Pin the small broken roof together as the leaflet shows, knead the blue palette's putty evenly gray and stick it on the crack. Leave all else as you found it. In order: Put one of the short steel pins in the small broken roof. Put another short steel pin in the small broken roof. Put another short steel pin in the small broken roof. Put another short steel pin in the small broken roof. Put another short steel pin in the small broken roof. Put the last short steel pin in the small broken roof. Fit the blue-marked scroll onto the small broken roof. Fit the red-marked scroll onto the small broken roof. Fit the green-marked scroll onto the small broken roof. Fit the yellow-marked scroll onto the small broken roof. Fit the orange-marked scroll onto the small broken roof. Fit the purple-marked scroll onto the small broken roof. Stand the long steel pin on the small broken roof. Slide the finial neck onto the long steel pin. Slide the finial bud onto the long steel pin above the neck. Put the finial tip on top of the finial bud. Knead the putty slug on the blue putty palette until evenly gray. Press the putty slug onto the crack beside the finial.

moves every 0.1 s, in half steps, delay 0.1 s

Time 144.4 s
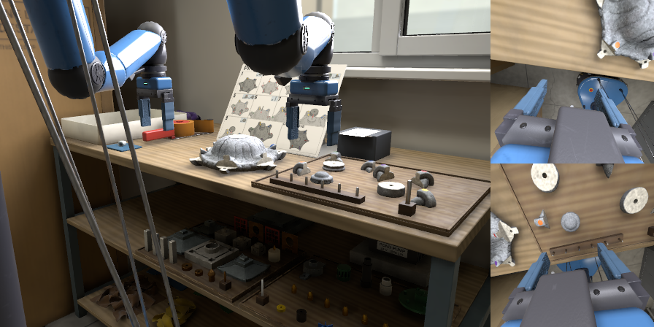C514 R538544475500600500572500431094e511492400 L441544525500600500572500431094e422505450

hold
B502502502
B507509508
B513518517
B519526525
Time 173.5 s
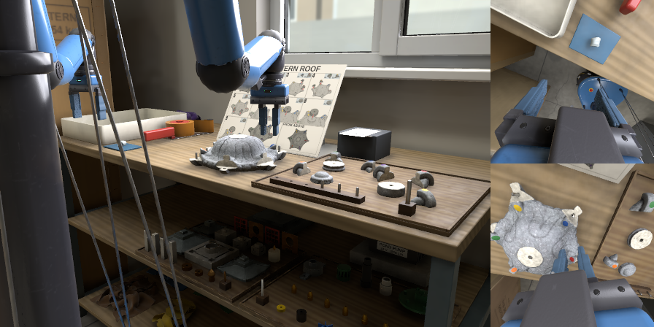C514 R519550524500600501596500471023e491503450 L379544573500600500590500456094e383505495

R535508401
R535506401
R535506401
R535506403
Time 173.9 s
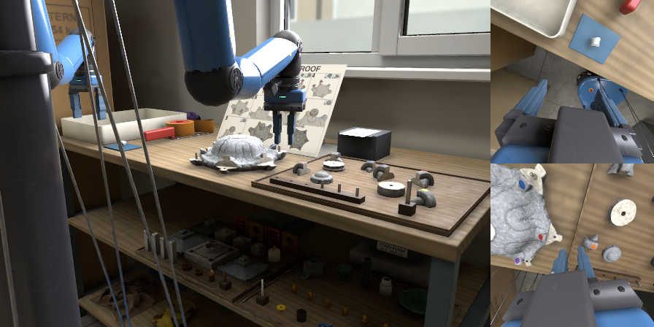C514 R527551499500600501596500472023e485508430 L379544572500600500590500456094e383505495

R535506401
R535506401
R535506403
R534508405
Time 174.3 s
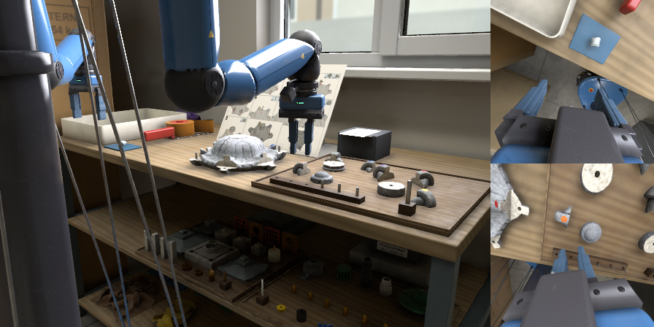C514 R534553480500600501596500472023e480508422 L379544572500600500590500456094e383505495

R532508414
R524510430
R516518457
R508524481
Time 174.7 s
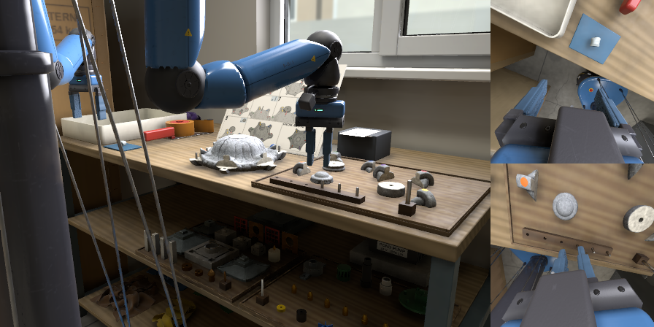C514 R540554461500600501596500471023e473508418 L379544572500600500590500456094e383505495

R505516494
R502506500
hold
hold
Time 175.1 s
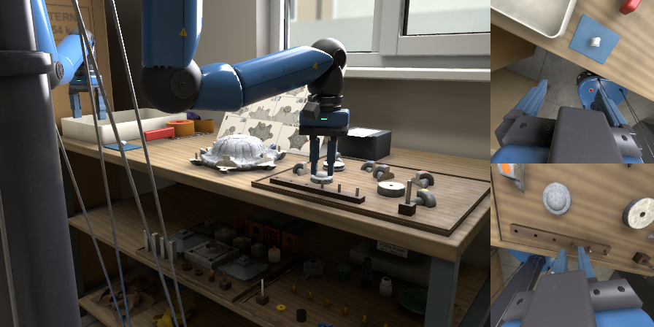C514 R541558458500600500596500472023e472508418 L379544573500600500590500456094e383505495

hold
R500512500500500500497
R500524500500500500492
R500526500
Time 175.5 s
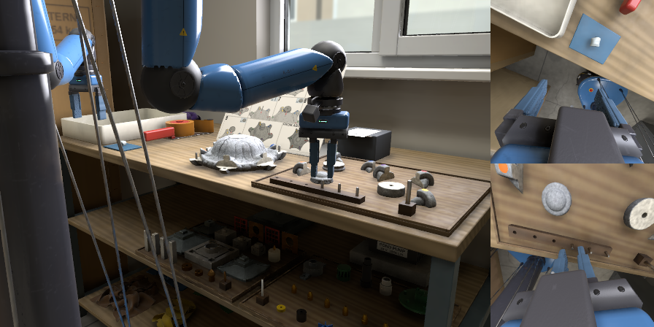C514 R541560458500600500596500471023e472508418 L379544572500600500590500456094e383505495

R500524498
R500514498
hold
R500500500
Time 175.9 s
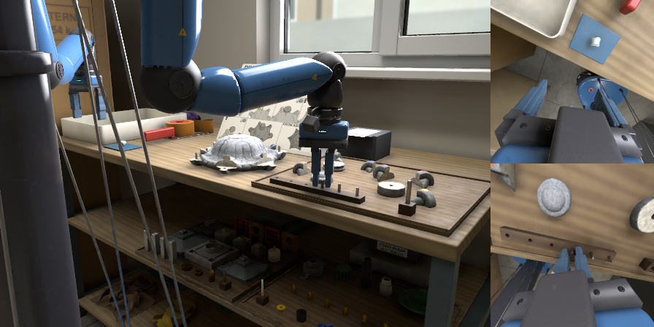C514 R541564458500600500596500471015e472508418 L379544572500600500590500456094e383505495

R500500500500500500485
hold
hold
hold
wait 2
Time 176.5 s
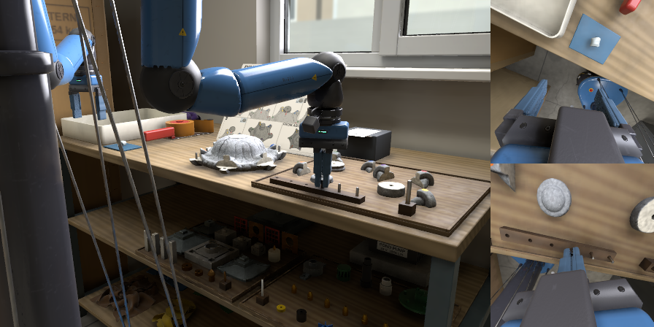C514 R541564458500600500596500471005e472508418 L379544572500600500590500456094e383505495

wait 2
R500484500
R498468502
R494460503
R487460509
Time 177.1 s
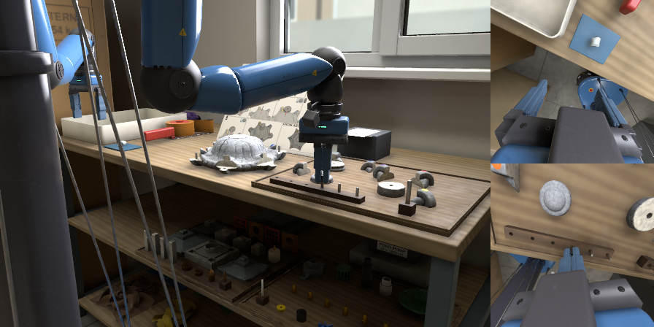C514 R541559459500600500596500471005e472508418 L379544572500600500590500456094e383505495

R465472529
R443486549
R428492560
R420492565
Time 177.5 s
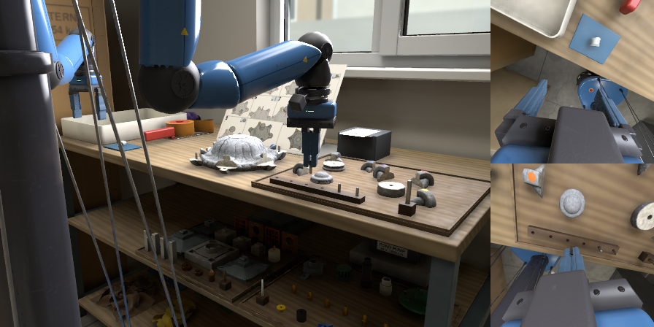C514 R532554466501600500596499471005e472507414 L379544572500600500590500456094e383505495

R416492569
R416492569
R418494569
R418494569
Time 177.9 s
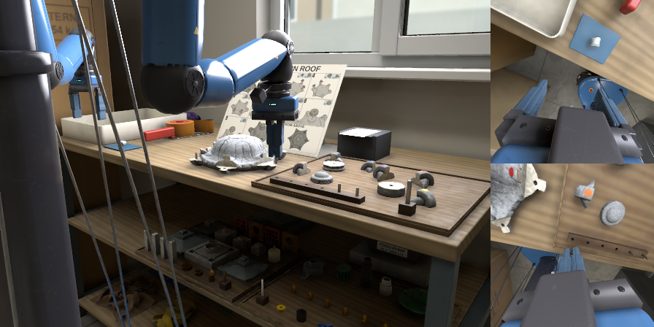C514 R516552480501600500596499472005e474507412 L379544572500600500590500456094e383505495

R418492569
R418492569
R422494563
R433498556
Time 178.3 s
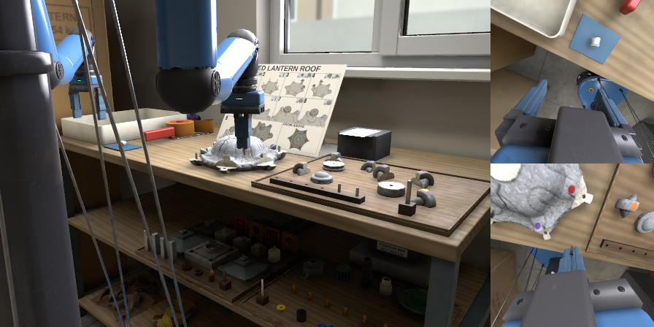C514 R498551495501600500596499472005e480508418 L379544572500600500590500456094e383505495

R456508538
R478518520
R491514507
hold
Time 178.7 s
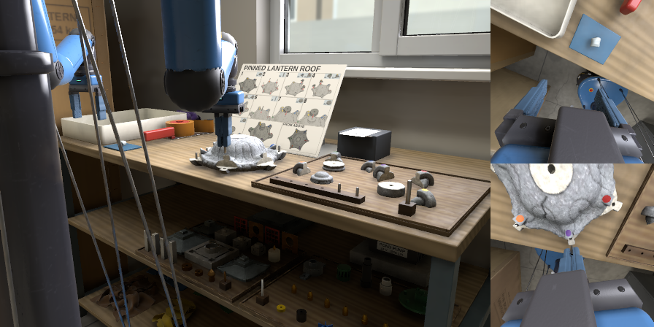C514 R487553504500600500596500471005e481508425 L379544573500600500590500456094e383505495

hold
hold
hold
R500512500
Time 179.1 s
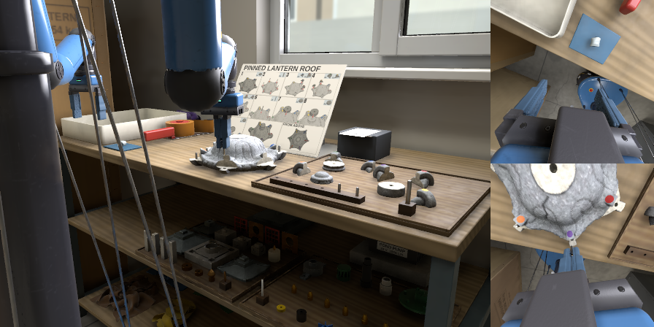C514 R487553504500600500596500471005e481508425 L379544572500600500590500456094e383505495

R500524498
R500528498
R500526500
R500522500
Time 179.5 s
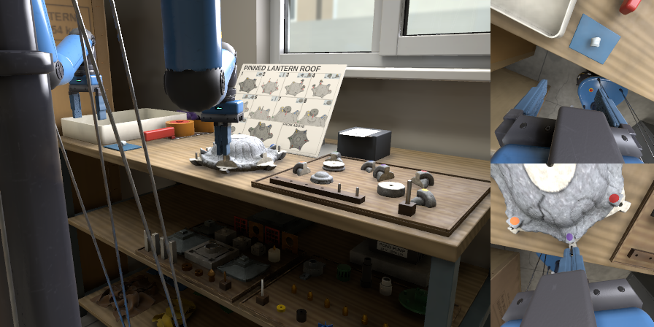C514 R487558504500600500596500471005e481508424 L379544572500600500590500456094e383505495

R500520498
R500516500
R500512500
R500506500
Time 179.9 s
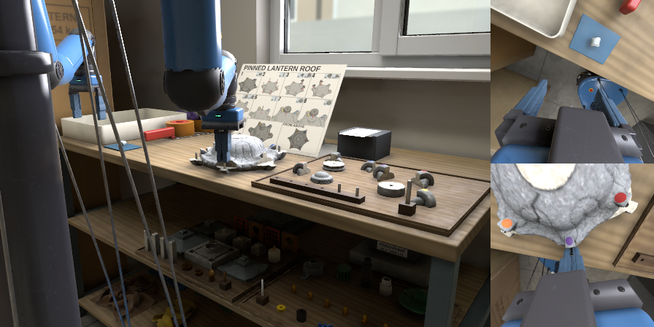C514 R487562504500600500596500471005e481508424 L379544572500600500590500456094e383505495

hold
R500500500
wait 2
R500508500
R500516500500500500515
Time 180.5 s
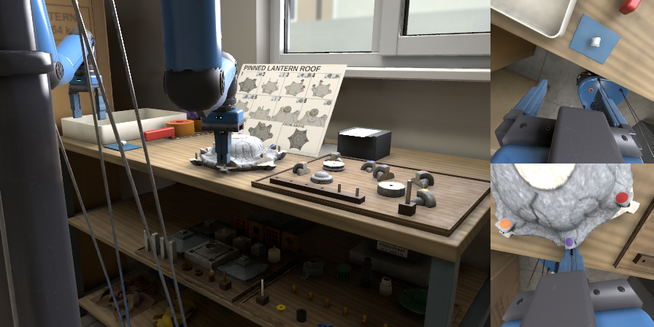C514 R487563504500600500596500471005e481508424 L379544572500600500590500456094e383505495

hold
hold
hold
hold
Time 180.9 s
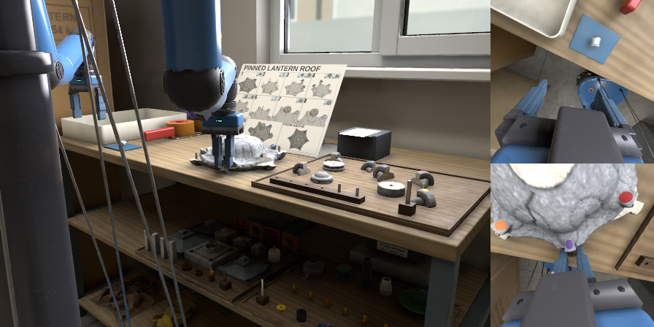C514 R487565504500600500596500471020e481508424 L379544572500600500590500456094e383505495

hold
R500484500
R500464500
R500448498
